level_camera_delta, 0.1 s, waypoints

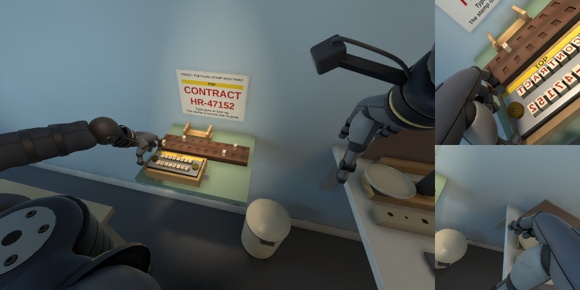R 227 224 216, 0 100 0, 52 0 85, 96, tips 15 -12 123, 21 106 124, 4 106 125, -13 107 122, -28 104 102. L -243 484 448, 0 100 0, -38 -1 -92, 43, tips 12 -7 116, 14 -87 117, 6 -44 74, -10 -40 66, -22 -39 59. Camera 1351, 0 69 73, 100 0 0

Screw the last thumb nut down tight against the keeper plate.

R500499499500500500500 L501438496500499500497t502498499i500502499m500500500r500500499l501500499
